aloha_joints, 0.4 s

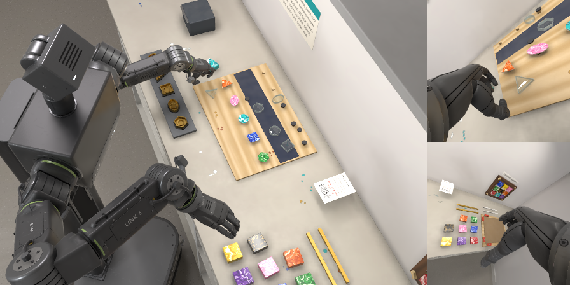R joints 144 48 -122 121 90 -68 70, 473 -165 450, 0 0 -100, 100 0 0, 81, tips 13 -10 103, 18 89 104, 3 90 105, -11 90 102, -24 88 86. L joints -31 14 45 115 21 -63 18, 250 536 50, 0 0 -100, -67 -75 0, 21, tips 13 -16 91, 14 -62 92, 5 -36 62, -8 -34 55, -18 -33 50. Torso joints 870. Base. Camera 598 -602 1531, -14 51 -85, 97 24 -2
[-0.540, 0.241, 0.792, 2.001, 0.359, -1.104, 0.309, 0.26, 0.013, -0.016, 0.091, 0.014, -0.062, 0.092, 0.005, -0.036, 0.062, -0.008, -0.034, 0.055, -0.018, -0.033, 0.050, 2.509, 0.839, -2.122, 2.114, 1.571, -1.191, 1.222, 1.00, 0.013, -0.010, 0.103, 0.018, 0.089, 0.104, 0.003, 0.090, 0.105, -0.011, 0.090, 0.102, -0.024, 0.088, 0.086, 0.870, 0.000, 0.000, 0.000]

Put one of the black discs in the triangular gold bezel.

[-0.163, 0.275, 0.593, 1.826, 0.024, -1.257, 0.509, 0.22, 0.013, -0.017, 0.090, 0.014, -0.060, 0.091, 0.005, -0.036, 0.062, -0.008, -0.034, 0.055, -0.017, -0.033, 0.050, 2.510, 0.840, -2.122, 2.116, 1.572, -1.191, 1.223, 1.00, 0.013, -0.010, 0.103, 0.018, 0.089, 0.104, 0.003, 0.090, 0.105, -0.011, 0.090, 0.102, -0.024, 0.088, 0.086, 0.870, 0.000, 0.000, 0.000]
